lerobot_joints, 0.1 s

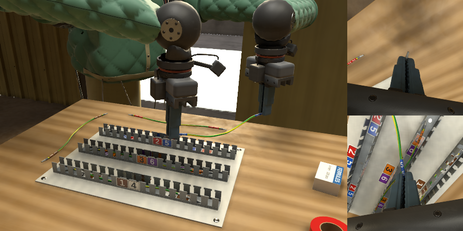R joints 108 40 -112 90 -77 81 -36, 869 -237 891, -2 -2 -100, 99 -14 -1, 3. L joints 92 24 -89 84 89 -92 -34, 876 18 890, 2 3 -100, 100 -8 2, 3. Torso joints 522. Camera 1369 -533 1177, -79 47 -40, 51 86 1
{"right_j1.pos": 107.5, "right_j2.pos": 39.6, "right_j3.pos": -112.2, "right_j4.pos": 89.5, "right_j5.pos": -76.9, "right_j6.pos": 80.8, "right_j7.pos": -35.7, "right_grip.pos": 3, "left_j1.pos": 91.7, "left_j2.pos": 24.0, "left_j3.pos": -88.6, "left_j4.pos": 84.3, "left_j5.pos": 88.9, "left_j6.pos": -92.4, "left_j7.pos": -34.4, "left_grip.pos": 3, "t1.pos": 522.1}

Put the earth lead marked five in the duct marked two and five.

{"right_j1.pos": 109.2, "right_j2.pos": 43.4, "right_j3.pos": -113.3, "right_j4.pos": 95.7, "right_j5.pos": -76.9, "right_j6.pos": 81.3, "right_j7.pos": -25.2, "right_grip.pos": 0, "left_j1.pos": 91.9, "left_j2.pos": 22.0, "left_j3.pos": -88.8, "left_j4.pos": 83.2, "left_j5.pos": 88.6, "left_j6.pos": -92.3, "left_j7.pos": -42.5, "left_grip.pos": 0, "t1.pos": 522.1}
